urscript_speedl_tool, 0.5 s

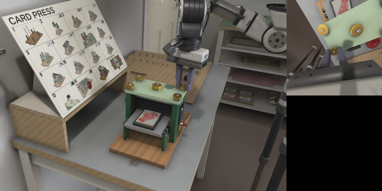R 138 367 739, 0 100 0, -83 0 55, 23. Base. Camera 550, 2 48 88, 100 -4 0

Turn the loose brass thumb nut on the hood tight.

speedl(in_tool([0.000, 0.000, 0.000, 0.00, -0.01, 1.96]), a=5)
rq_move(228)
set_base([0.000, 0.000, 0.000])
